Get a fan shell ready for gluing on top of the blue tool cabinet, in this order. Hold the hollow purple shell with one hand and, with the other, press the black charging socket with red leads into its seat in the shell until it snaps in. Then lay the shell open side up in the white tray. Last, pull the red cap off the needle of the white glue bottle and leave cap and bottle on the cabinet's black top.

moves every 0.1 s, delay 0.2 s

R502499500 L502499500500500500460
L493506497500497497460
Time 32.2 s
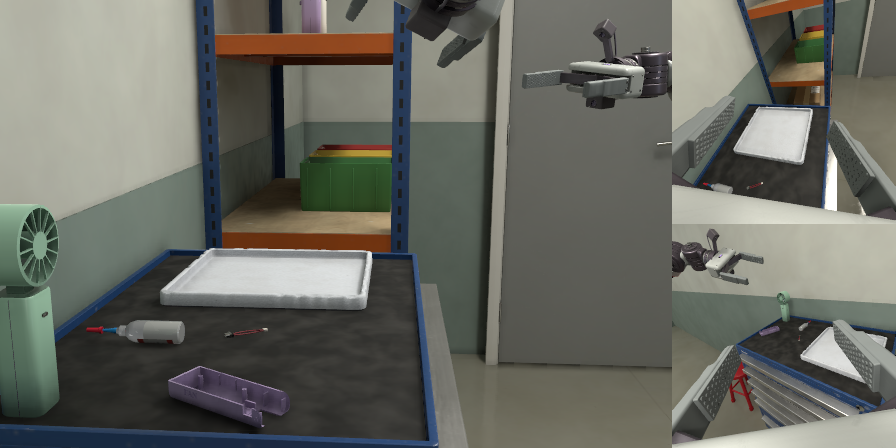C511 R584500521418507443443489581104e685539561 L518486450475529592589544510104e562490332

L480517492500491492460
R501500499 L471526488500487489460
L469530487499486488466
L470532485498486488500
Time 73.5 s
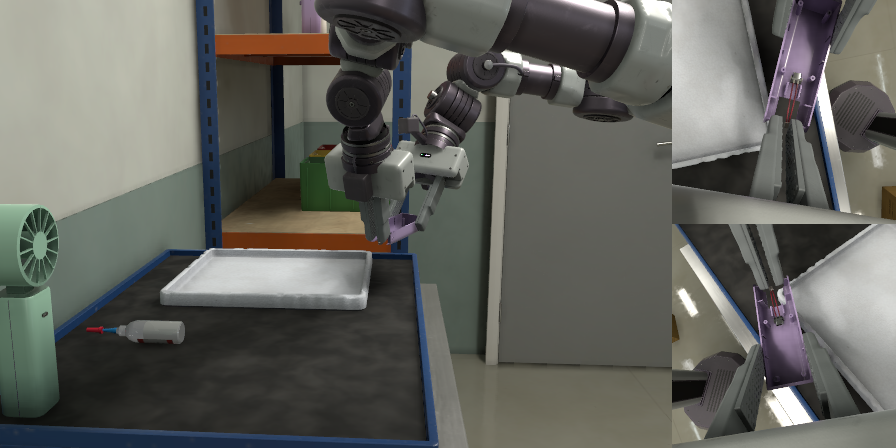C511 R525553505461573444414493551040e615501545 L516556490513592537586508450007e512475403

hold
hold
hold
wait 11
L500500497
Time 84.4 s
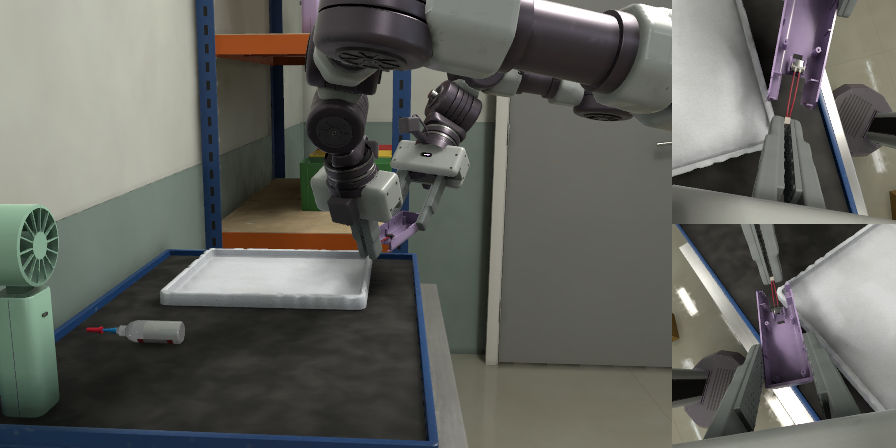C511 R525553506461574445414493551040e615501545 L514561487521588543584507446004e511482396

hold
hold
hold
L502500500
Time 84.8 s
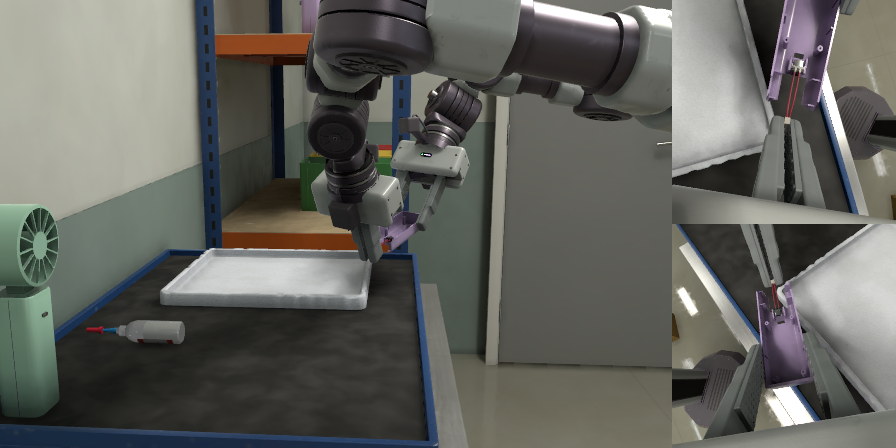C511 R525553506461574445414493551040e615501545 L514562487521587544584508446004e511483396

L502501501501500499500
hold
hold
hold
L503499501
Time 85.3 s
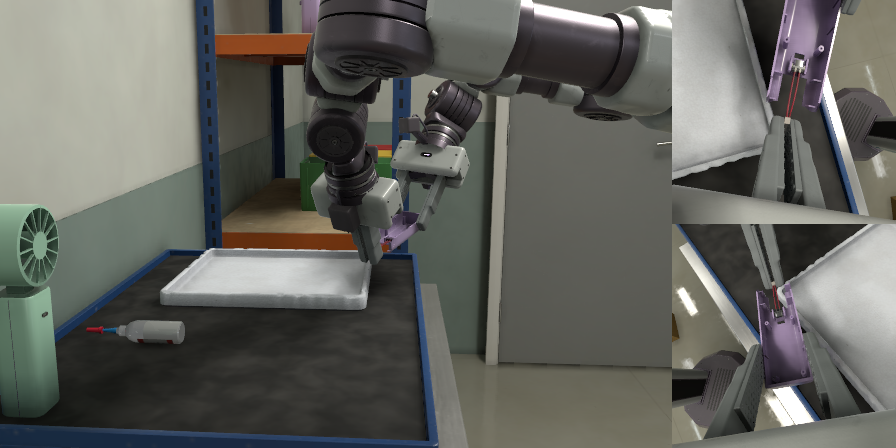C511 R525553506461574445414493551040e615501545 L514562488521587545584507446004e511484396

L504499503
L504498504
L504498505
L504498505
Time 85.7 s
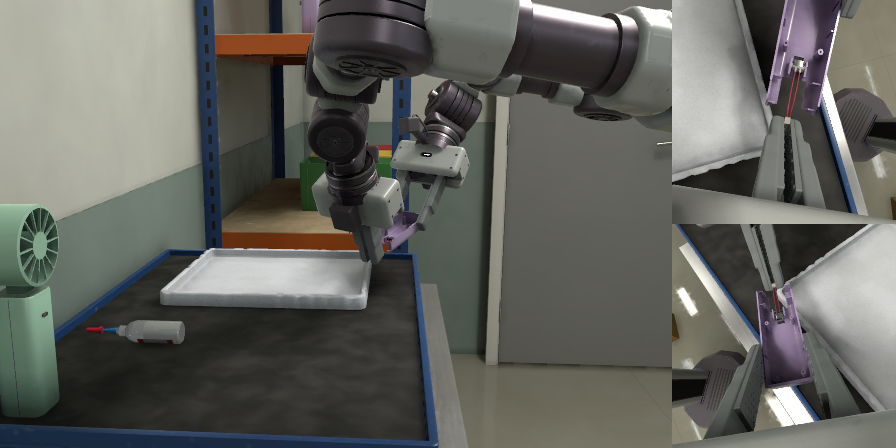C511 R525553506461574445414493551040e615501545 L515562489521587545584507446004e511483397

L504498504
hold
hold
L500500496
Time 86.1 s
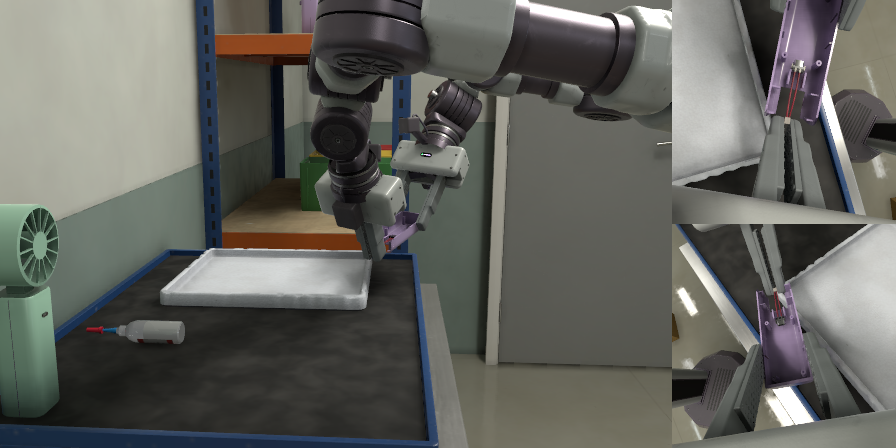C511 R525553506461574445414493551040e615501545 L516562490521587545584507446004e511483398

L498500493e501498498
L497501492
L497500492
hold
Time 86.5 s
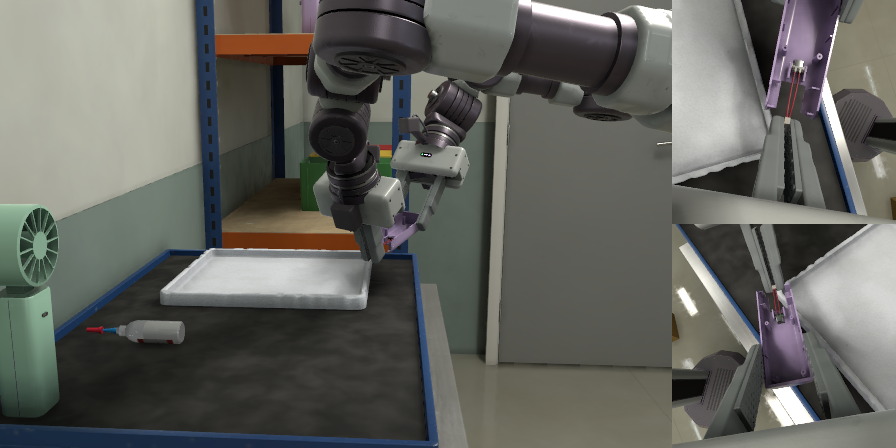C511 R525553506461574445414493551040e615501545 L515562489521587545584507446004e511483397

L500499498
hold
hold
hold
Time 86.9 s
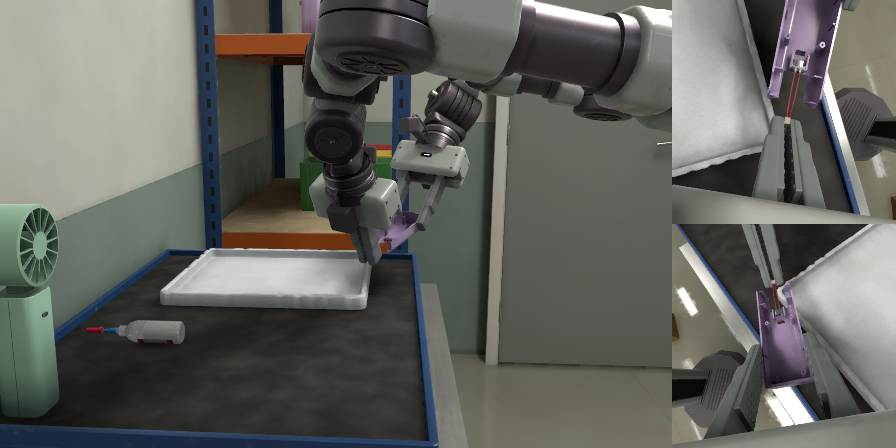C511 R525553505461574445414493551040e615501545 L514563487521587545584507446004e512483395

L501495498500500501500
L500492496
L500491497499499501500
L501494498
L503497502
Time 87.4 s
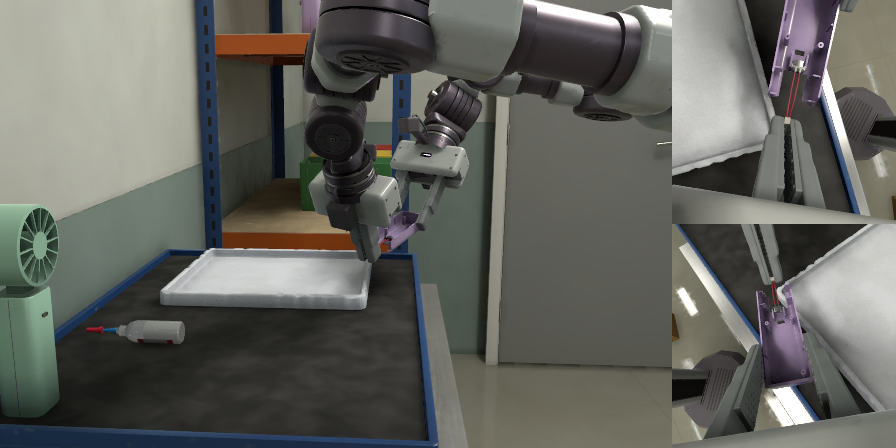C511 R525553506461574445414493551040e615501545 L513561486521587545584508446004e512482394

L504501504
hold
hold
L502498500
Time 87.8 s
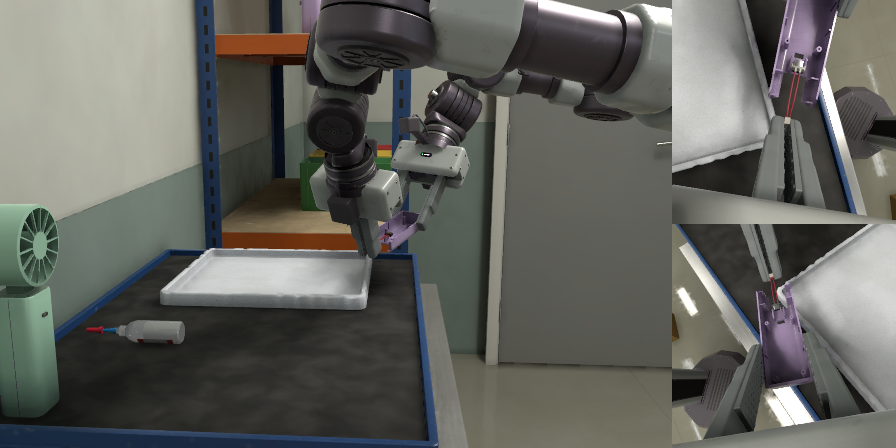C511 R525553506461574445414493551040e615501545 L514560487520587544584508447004e512482395

hold
hold
L502501501
L502503501
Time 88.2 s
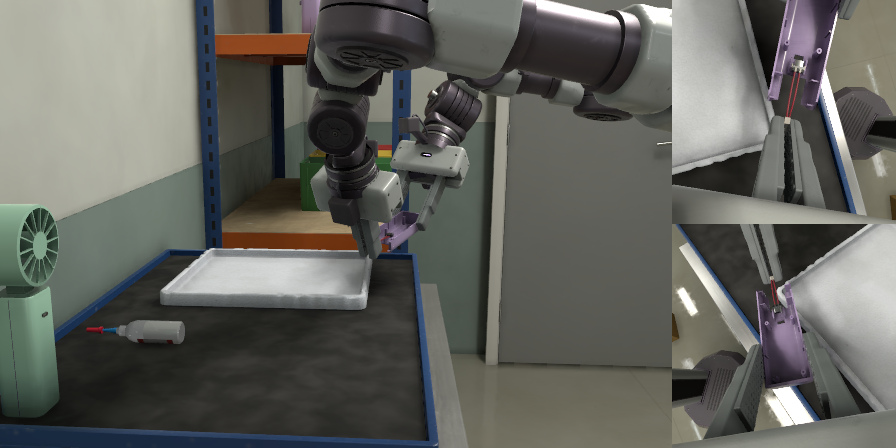C511 R525553505461574445414493551040e615501545 L514560487520587544584508447004e512482396

L502504501
L502503501
hold
hold
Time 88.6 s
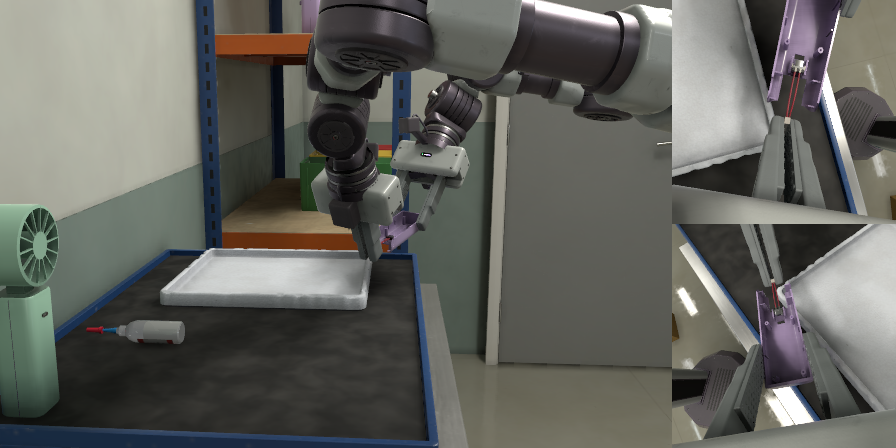C511 R525553506461574445414493551040e615501545 L514562488520587544584508447004e511482396

L503499501
L504498503
L504498505
L504498505
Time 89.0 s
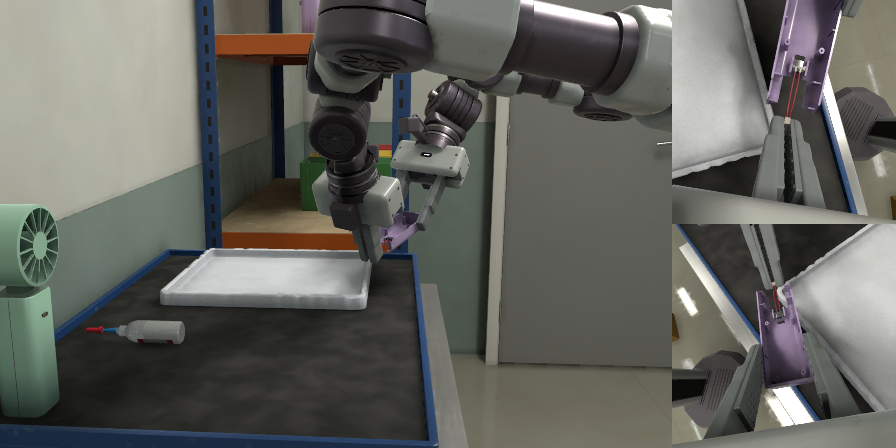C511 R525553505461574445414493551040e615501545 L514562488520587544584508447004e511482397

L504498504
L505498504
hold
hold
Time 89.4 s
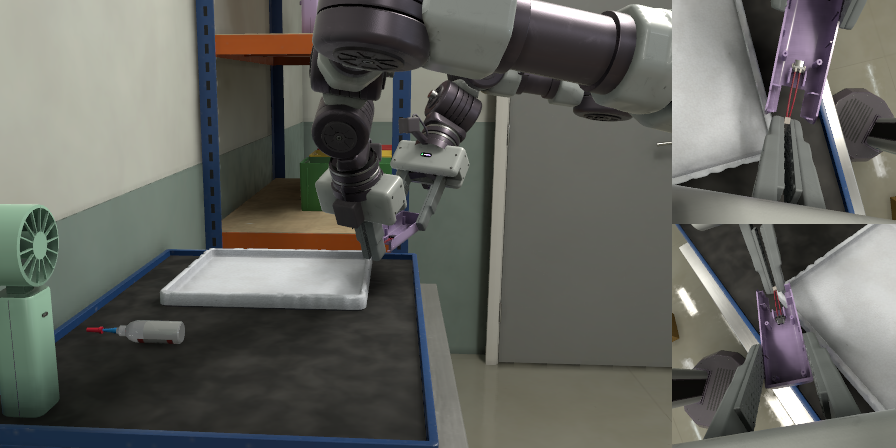C511 R525553506461574445414493551040e615501545 L515562490520587544584508447004e511482398

hold
L500499497500501500500
L499500494
L497500492
L497501492
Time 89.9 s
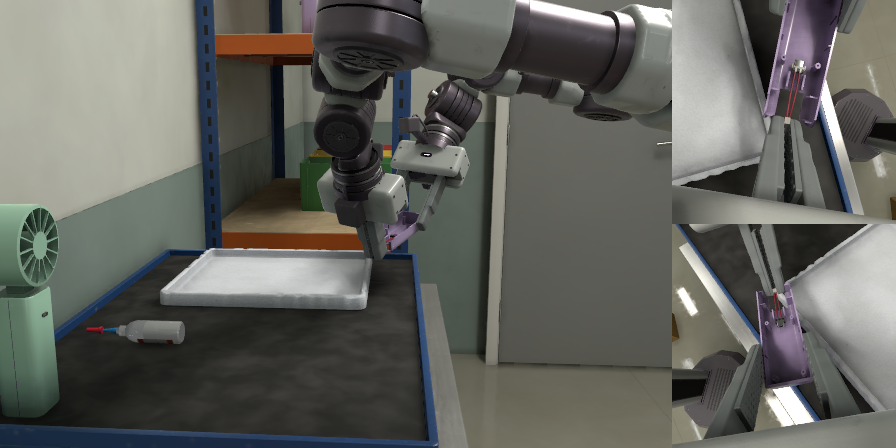C511 R525553506461574445414493551040e615501545 L516562490520587544584508446004e511482399

L498501495
L501502498
hold
hold
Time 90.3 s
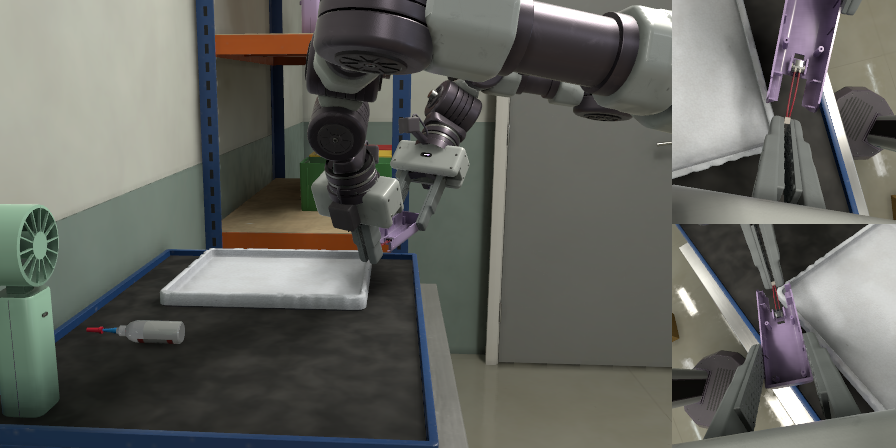C511 R525553505461574445414493551040e615501545 L514562487521587544584508446004e511483396

hold
hold
L502499501499500501500
L503498502498499502500
L504498504
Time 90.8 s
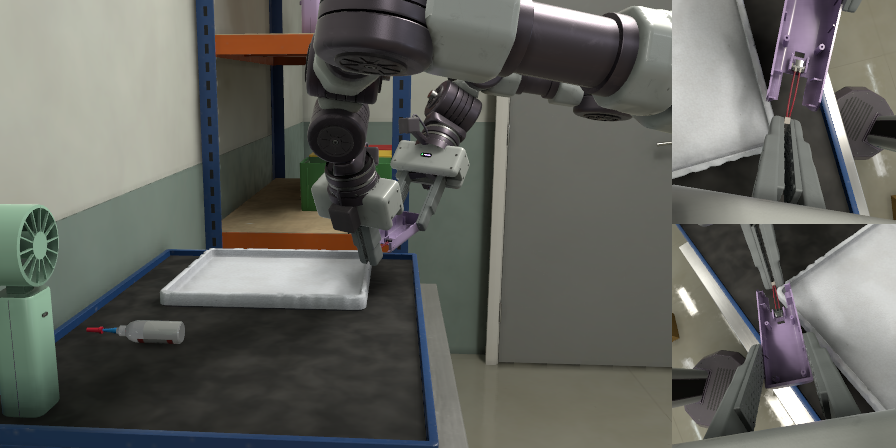C511 R525553506461574445414493551040e615501545 L514563487521587544584508446004e511483397

L505498505
L506498505
L506498506
hold
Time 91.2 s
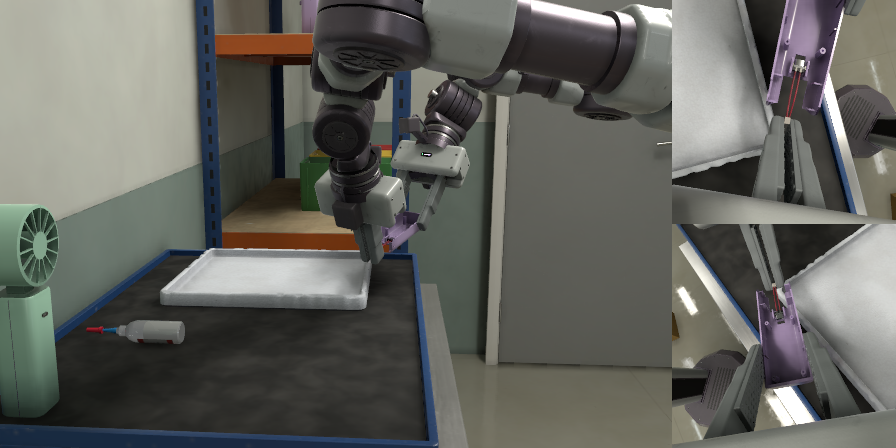C511 R526553506461574445414493551040e615501545 L515563489518589543584508447004e511482399

hold
hold
L502498500
L500498497
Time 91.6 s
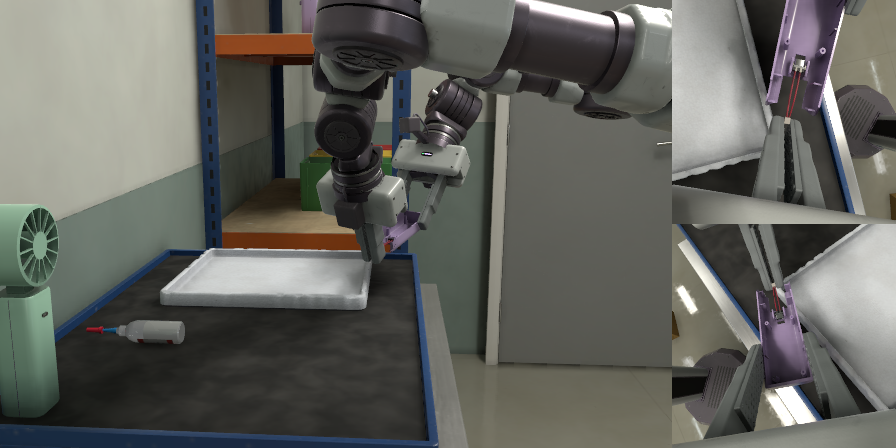C511 R526553507462575446414493551040e615500545 L515563489518589542585508447004e511482399

L499499494
L498500493
L499501494
hold
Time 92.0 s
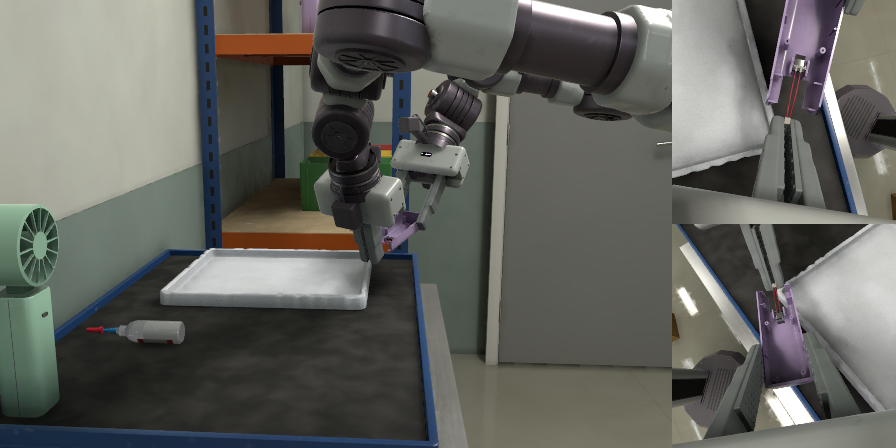C511 R525553505461573444414493551040e615501545 L514563487519588543584508447004e511483397

L501500497499500500500
hold
hold
L500500498500500500510
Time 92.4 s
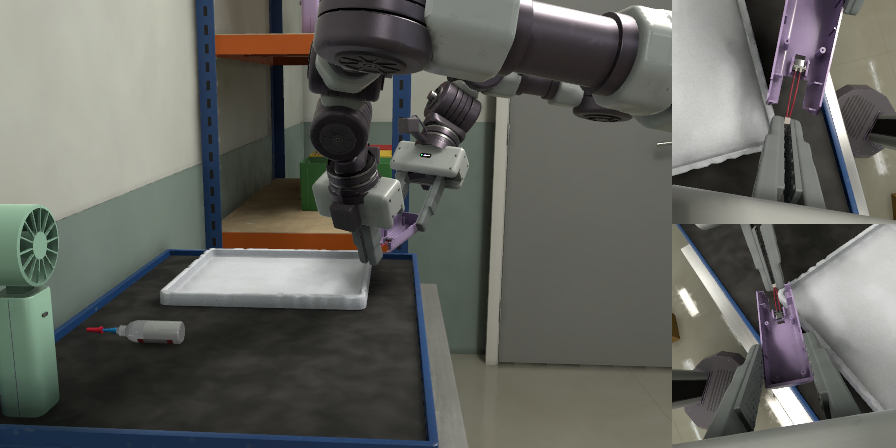C511 R525553505461573444414493550040e615501545 L514563487519588543584508447004e511483397

L500500497500500500508
hold
hold
hold
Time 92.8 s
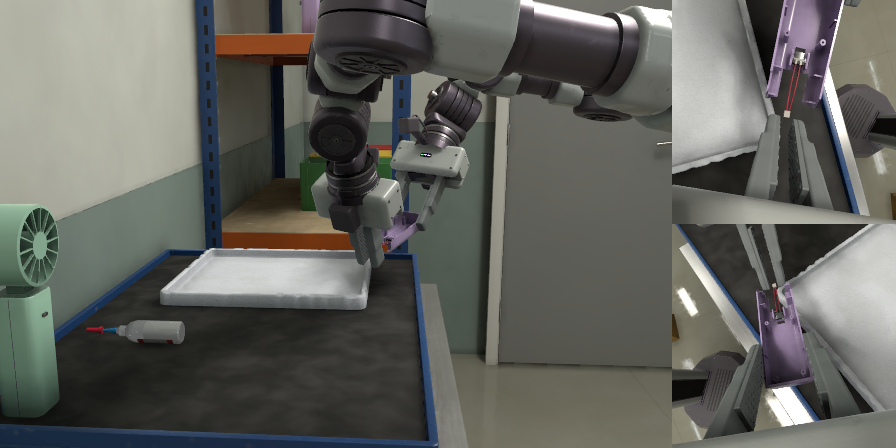C511 R525553505461574445414493551040e615501545 L514563486519588543584508447014e511483396

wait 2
R503499501 L499498495
R504499503 L496497490
R504499503 L494492485
R500499503500502501500 L493486483
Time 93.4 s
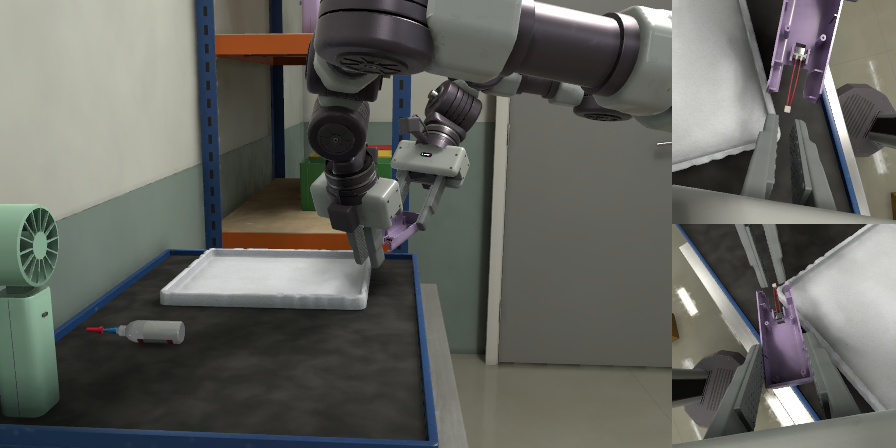C511 R526553506461574445414493551040e615501545 L513563485519588543584508446014e511483396

R488503504500508502500 L493482482
R476507505501514502500 L493483483
R469509506500518503500 L496489489
R468508507500519504500
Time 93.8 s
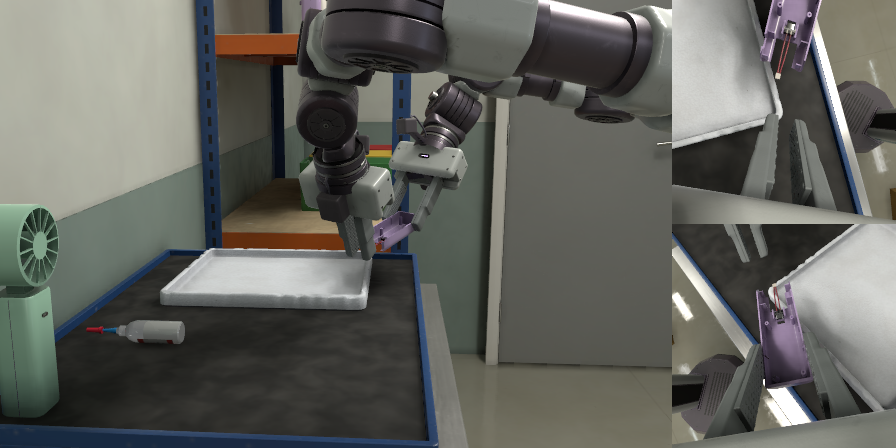C511 R521554508455573449420491559040e615503545 L509557478519588543584508447014e514483388

R470507507499519504500 L502499500499500500500
R473505508498519503500
R476504509498520503500
R477503509498519503500 L502499499
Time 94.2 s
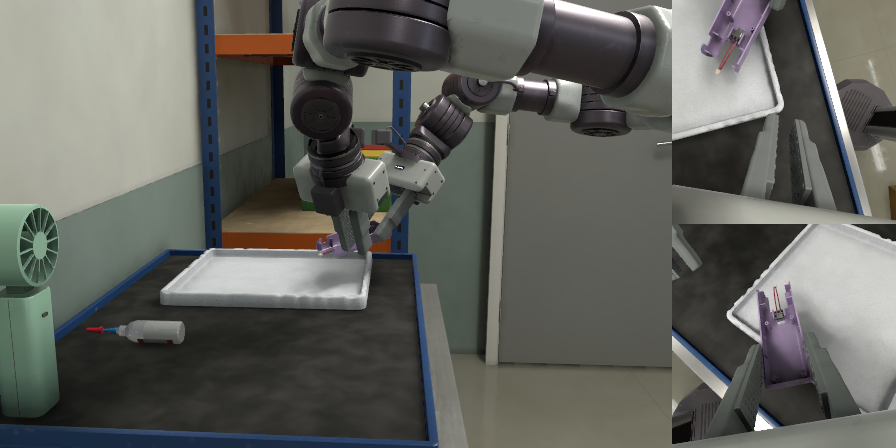C511 R508558511440571462438490578040e612508542 L509556477519588543584508447014e514483387

R479503509497519503500
R480503510496519503500
R483504510496519503500
R485503512496519503500
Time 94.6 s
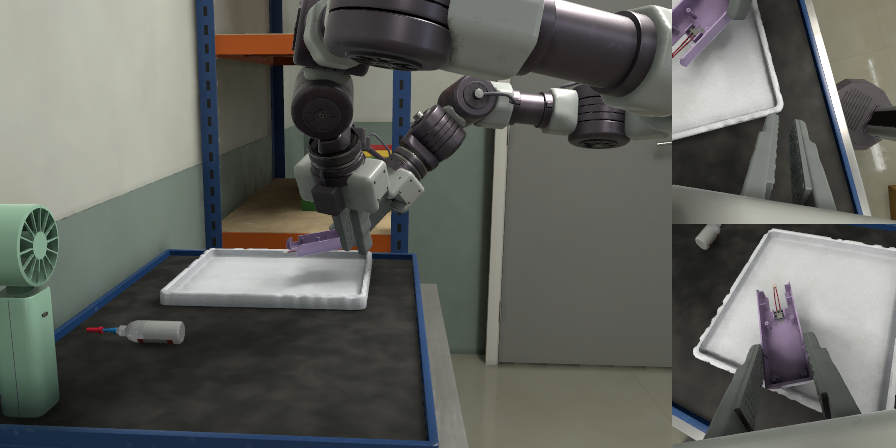C511 R500560514431568474458491590040e611512539 L509556476519588543584508447014e514483387

R488503512496519503500
R489503512495518503500
R491504512495518502500
R493504512495517502500
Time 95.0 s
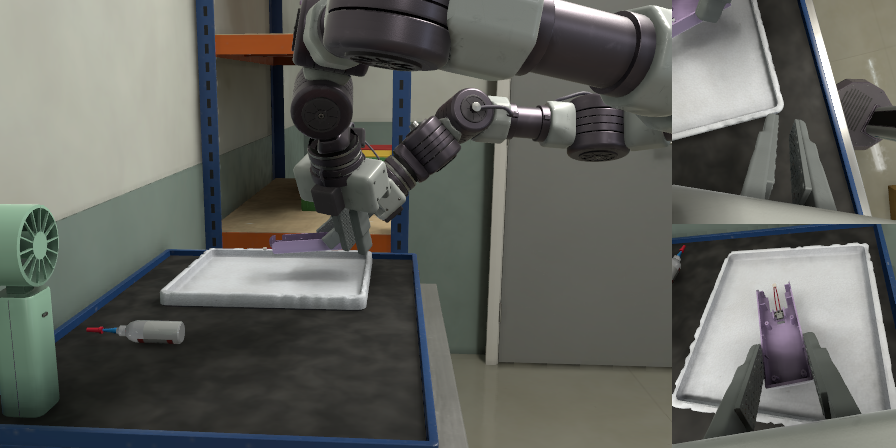C511 R493562519424564490483496599040e609517537 L509556477519588543584508447014e514483387

R497502507497511501500
hold
hold
hold
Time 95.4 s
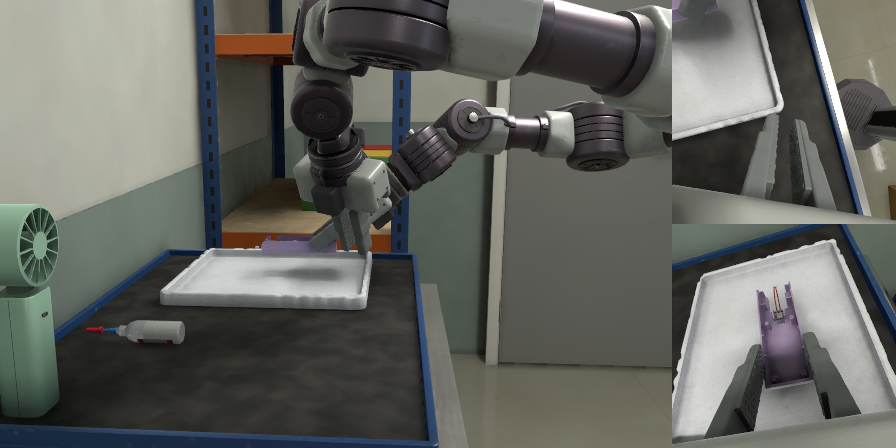C511 R490563523422563501502502600040e608520534 L509556477519588543584508447014e514483387

R502510500501500501500
R501522500
R501524499
R502515499
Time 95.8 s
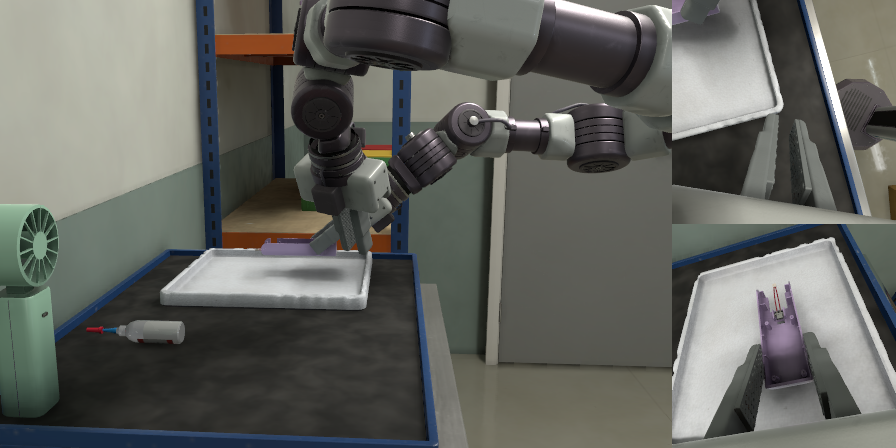C511 R490566523422563501503501600040e608521533 L509556477519588543584508447014e514483387

R502506500
hold
hold
R502499499
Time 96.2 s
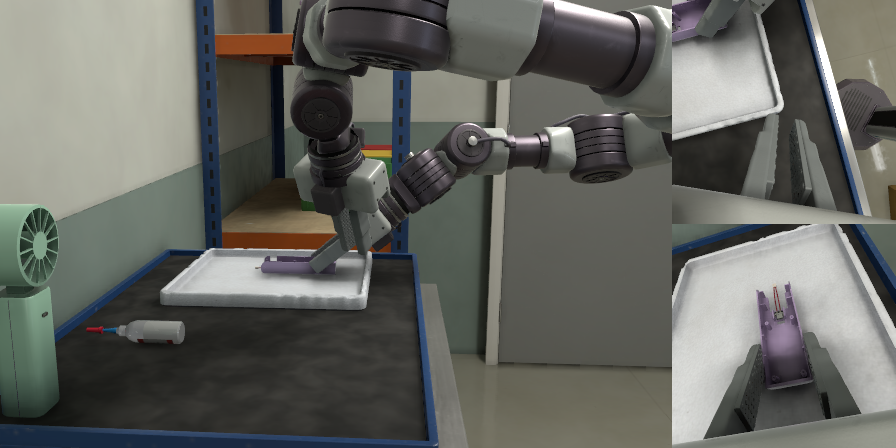C511 R489572523422562501503501600040e608525532 L509556477519588543584508447014e514483387

hold
hold
R502499500500500500515
hold
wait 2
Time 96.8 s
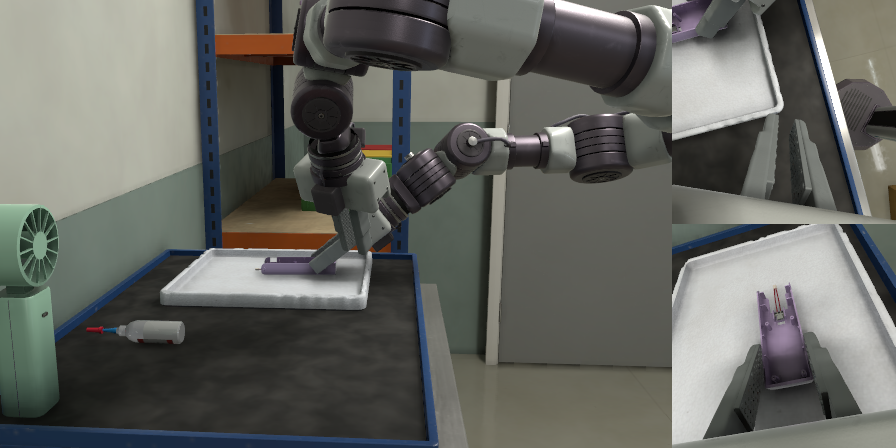C511 R489572523422562501503501600044e608525532 L509556477519588543584508447014e514483387

hold
hold
R506487499 L493500497501492499534
R509476499e503494506 L484502495501484499500
R511469500 L480503493502480498500
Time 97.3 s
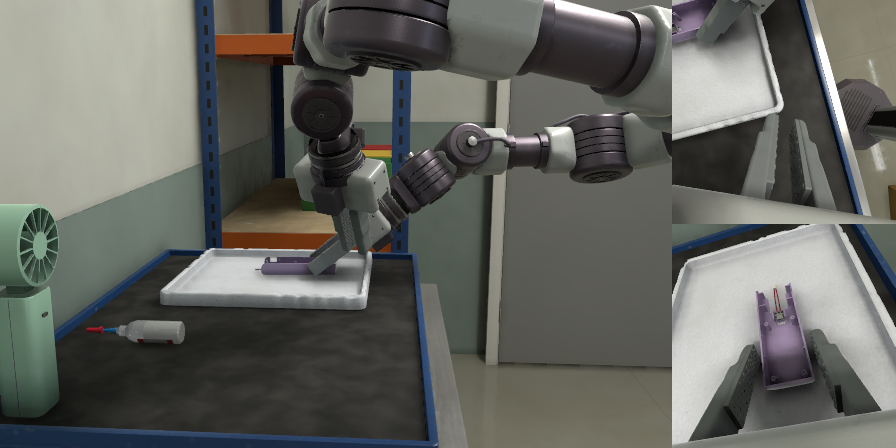C511 R489572523422562501503501600056e608525532 L509556477519588543584508447014e514483387

R510471499 L480503493502480499500
R507481500 L479503493502480499500
R503492499 L479502494502480499500
L479502494503480499500
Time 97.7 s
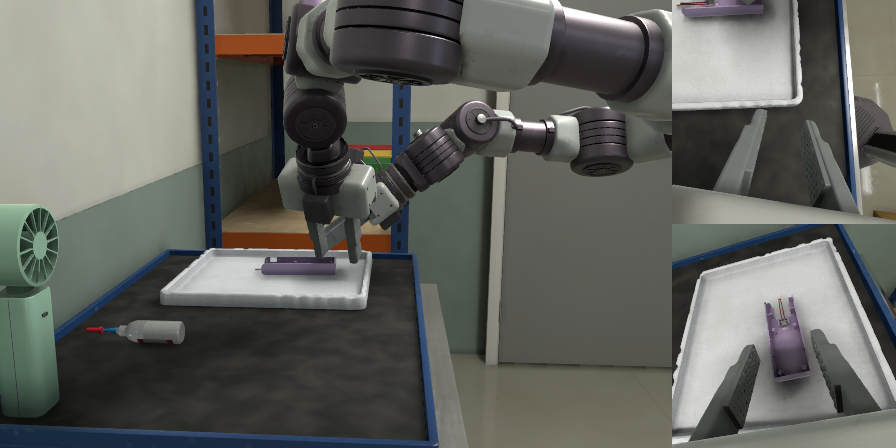C511 R493562523422562502503501600056e610522536 L501557474510587548595506469041e515486382

L478503493503479499500
L479503492502480500500
L479502492502480500500
L480501493502480500500
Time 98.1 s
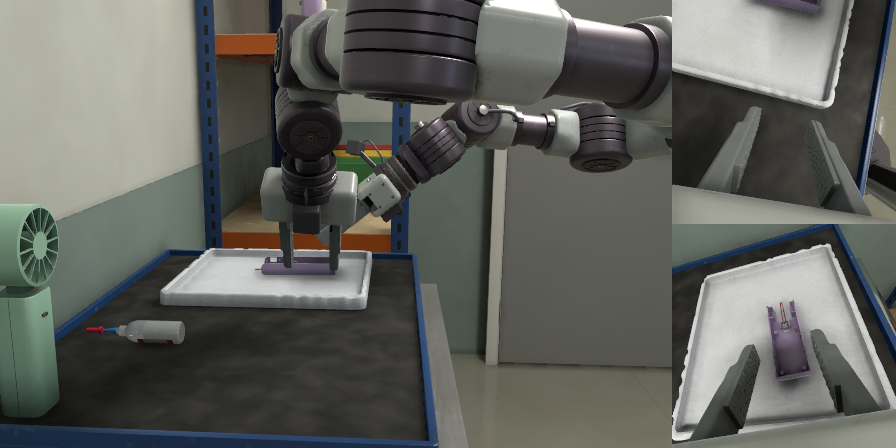C511 R493560523422562501503501600056e610521536 L491559471497585552600505498048e516490377

L479502493503480500500
L479503492503480500500
L479503491503480500500
L479502491502479500500
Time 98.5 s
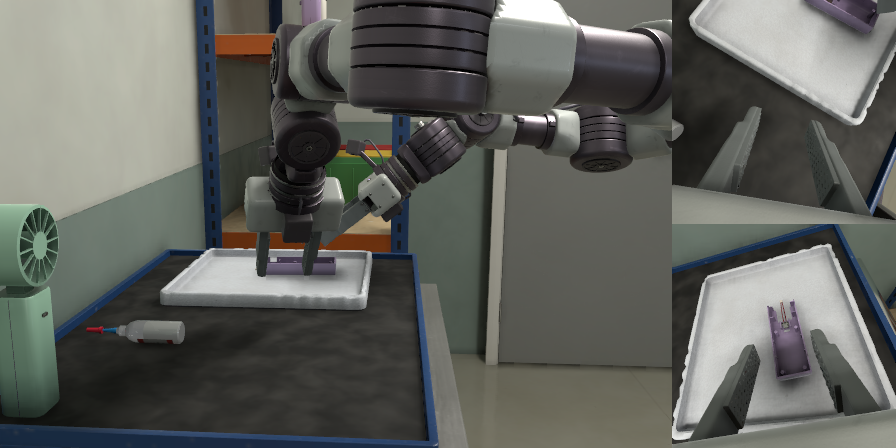C511 R493560523422562501503501600056e610521537 L481560468481583552596503529048e518493374

L479502491502479501500
L479502491502480501500
L479502490503480501500
L479502490503480501500
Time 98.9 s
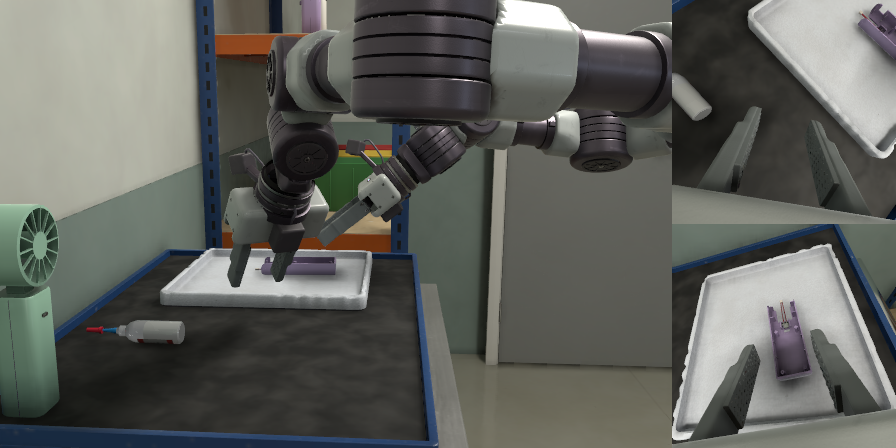C511 R493560523422562501503501600056e610521537 L472562464466582547583502556048e518493374

L479502490502479501500
L479502490502479502500
L480502490502480502500
L480502489502480502500e494493516
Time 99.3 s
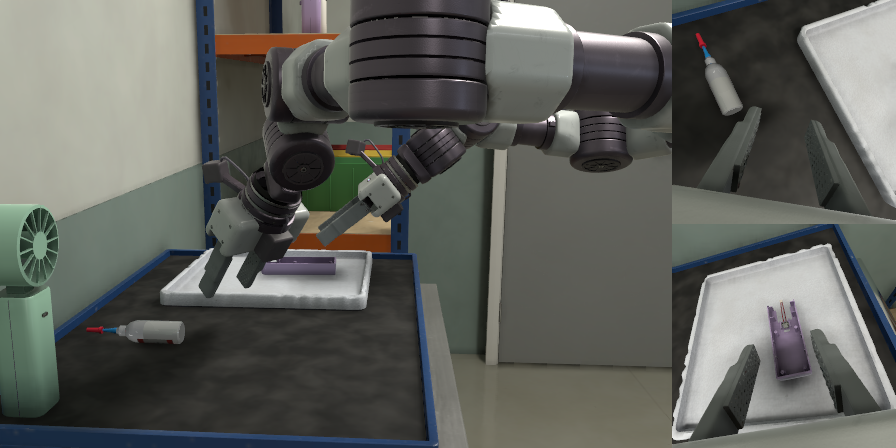C511 R493560523422562501503501600056e610521537 L464563460455580540566500575048e517494375

L480502489502479502500e493493519
L480502489502479502500
L481503489501480501500
L481502489502480502500
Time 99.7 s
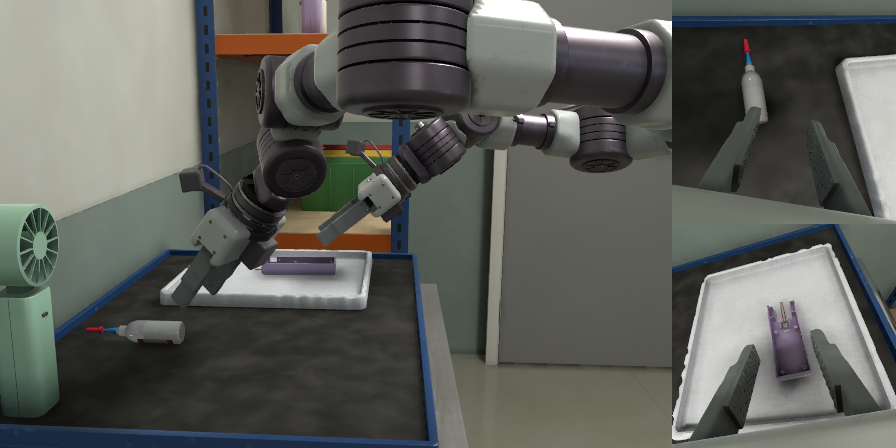C511 R493560523422562501503501600056e610521537 L454565456443578527542499591048e515492381

L483501489502481502500
L490500492501487502500
hold
hold
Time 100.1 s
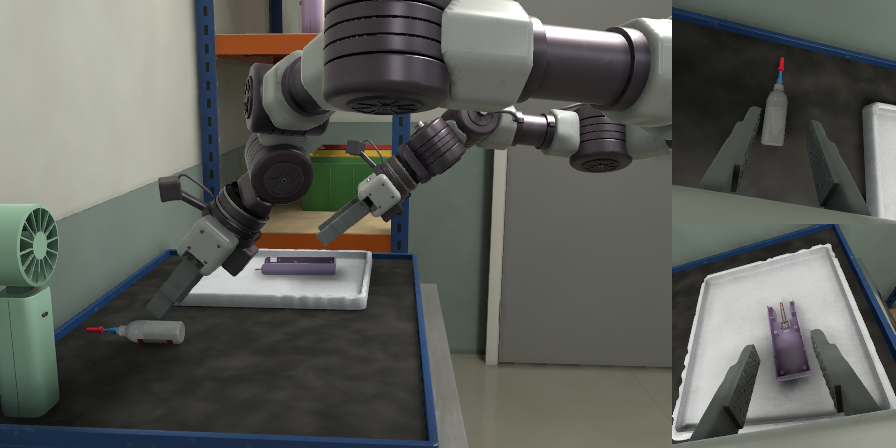C511 R493560523422562501503501600056e610521537 L445566451436576511512496599048e512491390

hold
hold
R502499500 L496506498
L490512497
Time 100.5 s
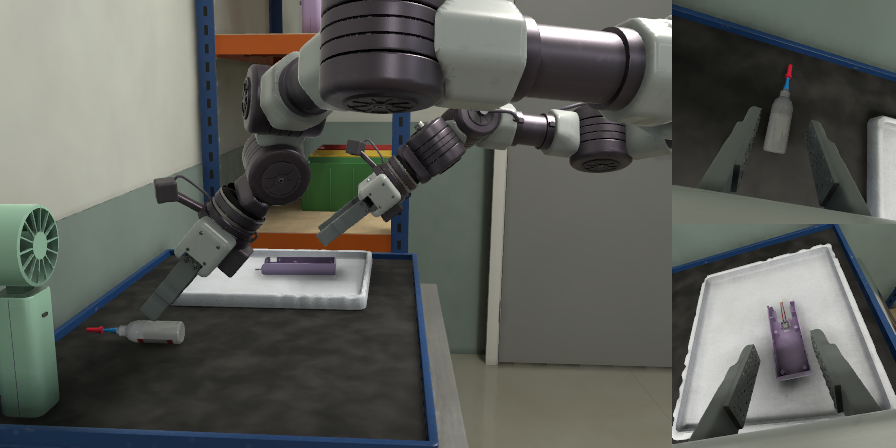C511 R493560523422562501503501600056e610521537 L445566451435575509510497599048e512491390

L490515496
L494514498
L498512499
L500509500
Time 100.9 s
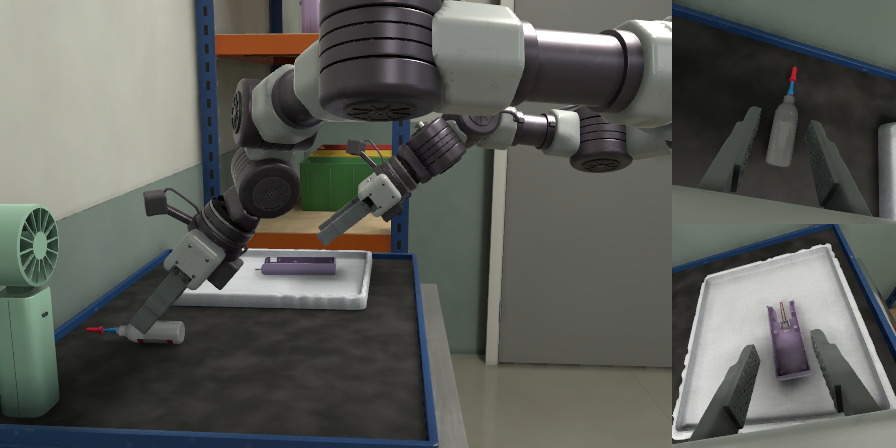C511 R493560523422562501503501600056e610521537 L442571450435575509510497599048e511492391

L501505500
hold
hold
hold
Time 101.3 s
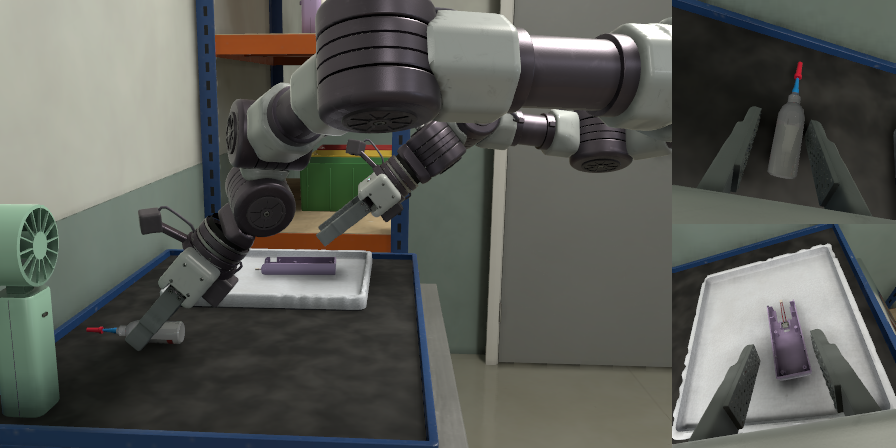C511 R493560523422562501503501600056e610521537 L440575450435575509510497599048e511494392

L502498500500500500460
L502498500500500500460
L502498500500500500460
L502498500500500500461
hold
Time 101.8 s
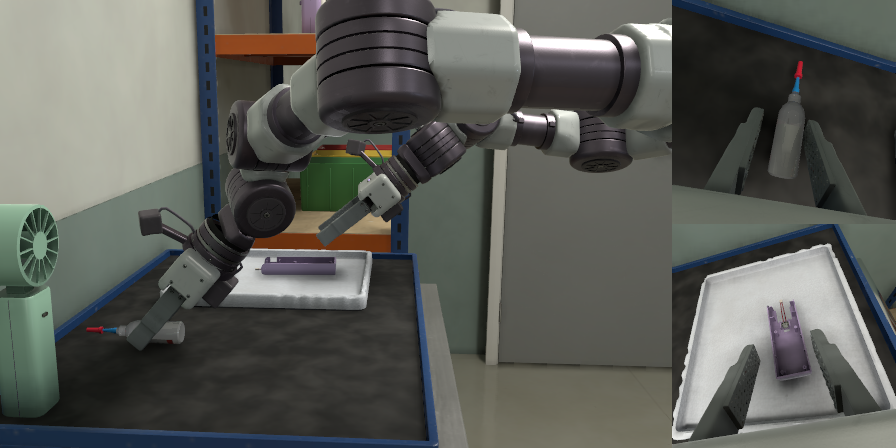C511 R493560523422562501503501600056e610521537 L441575450435575509510497599039e511494392

hold
hold
hold
hold
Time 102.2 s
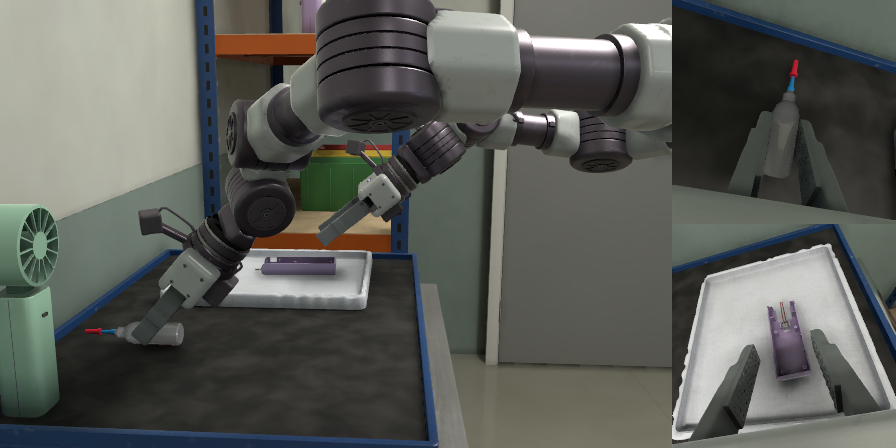C511 R493560523422562501503501600056e610521537 L441575450435576509510497599025e511494392

hold
R503494498502496501468 L503480499
R505489496503492501500 L505463500500501500500e503486495
R506486495504490502500 L510458503500505501500e504485491
R507487495505490502500 L515465507499511501500
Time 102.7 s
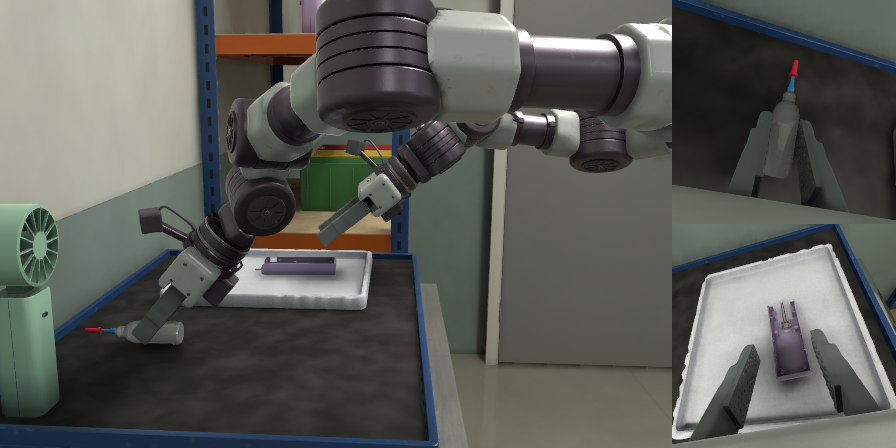C511 R493560523422562500501500600056e611520537 L441573450435575509510497599025e511494391

R507489494505490501500 L519472511499516501500
R507489494505490501500 L521476515499519501500
R508490494504490501500 L523479515499519501500
R509490494504490501500 L524480515499519501500
